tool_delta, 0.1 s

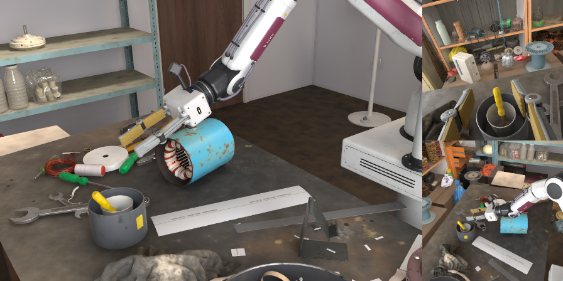R -181 401 924, -75 36 -55, -59 0 81, 60. Camera 610, -1 40 92, 100 4 0

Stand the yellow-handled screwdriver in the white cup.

R501500497500499500500
